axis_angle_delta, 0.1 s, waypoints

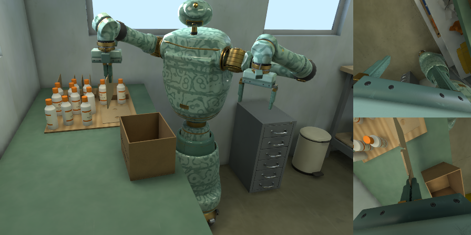R 611 -89 281, 1 0 -100, -64 77 -1, 2. L 358 440 238, 0 0 -100, 0 -100 0, 110. Base. Camera 1335 709 617, -76 -49 -43, -55 83 4

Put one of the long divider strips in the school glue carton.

right position: 0.0 -0.1 0.0; gripper: 0.0
left position: 0.0 0.0 -0.1
base: 1.0 1.0 1.6
